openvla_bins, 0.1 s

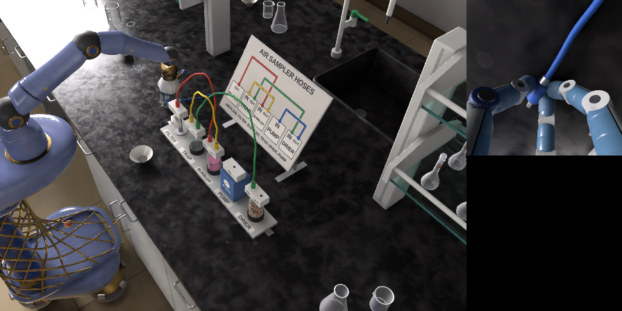R -271 -220 1929, -11 62 77, 37 75 -55, 10, tips 0 -18 150, 8 7 147, -7 7 148. Base. Camera 2152, 0 -66 -76

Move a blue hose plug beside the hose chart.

128 123 123 128 128 128 18 128 129 127 128 128 128 128 127 127 128 128 128
